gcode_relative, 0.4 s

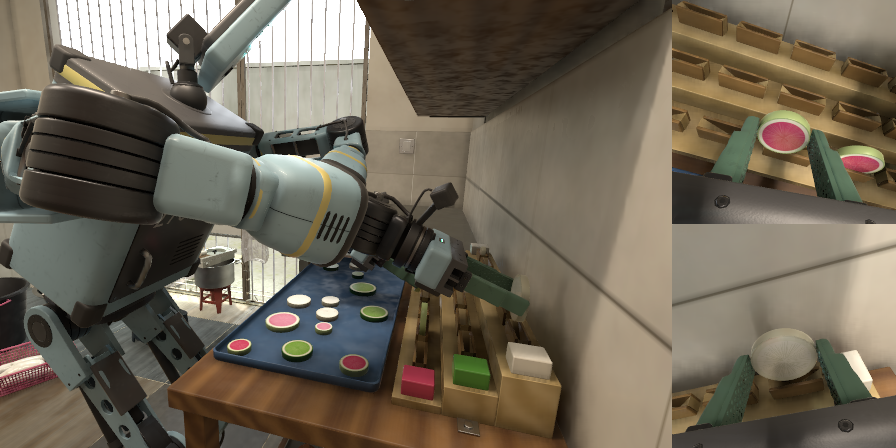R 728 -173 136, 93 0 -36, -1 -100 -2, 58. L 601 -6 85, 86 3 -51, 6 -100 5, 46. Base. Camera 619 -645 310, -25 94 -21, 96 27 3

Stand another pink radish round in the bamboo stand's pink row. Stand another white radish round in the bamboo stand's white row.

T1 G91 G1 X3.9 Y-1.4 Z-2.4 A-0.2 B-1.0 C0.3 S56.4
T2 G91 G1 X10.5 Y-13.4 Z-11.3 A2.7 B-8.2 C-3.0 S44.2
